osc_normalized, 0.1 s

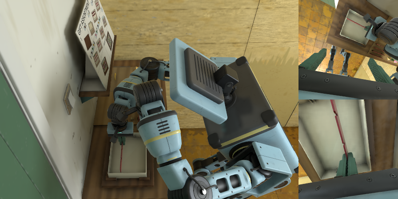R 557 -33 91, 0 0 -100, 100 -7 0, 2. L 451 112 371, 3 -16 -99, 11 -98 16, 110. Camera 473 722 1150, -4 -69 -72, -100 7 -1

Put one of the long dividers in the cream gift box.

[-0.003, 0.000, -0.011, 0.000, 0.000, 0.000, 1.00, 0.000, 0.000, 0.000, 0.000, 0.000, 0.000, -1.00]
